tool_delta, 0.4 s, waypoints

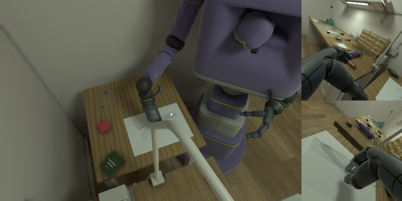R -9 806 459, 0 100 0, 34 0 -94, 3, tips 17 27 105, 26 46 106, 7 46 106. L 354 699 382, -90 44 0, 1 2 100, 83, tips 17 11 104, 26 -92 107, 7 -92 107. Camera 849, -4 81 59, 100 4 0

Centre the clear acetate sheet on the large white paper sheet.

R501500521500500500501t500501500i500500500m500500500 L500500500500500500500
